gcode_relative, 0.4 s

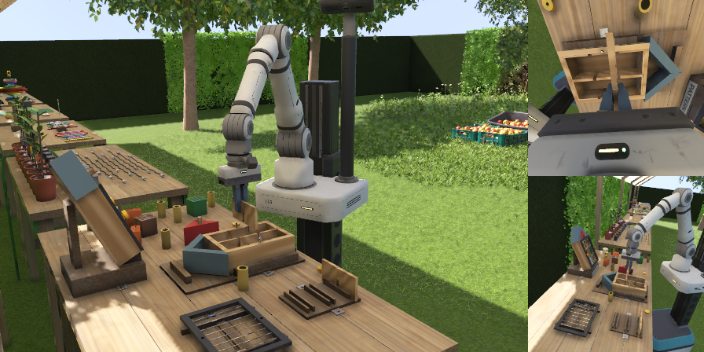R 544 105 170, 0 0 -100, 90 -44 0, 7. Base. Camera 1599 877 594, -81 -53 -25, -54 84 -2

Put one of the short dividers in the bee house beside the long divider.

G91 G1 X-7.9 Y-27.3 Z-17.3 A0.6 B0.2 C0.0 S0.1
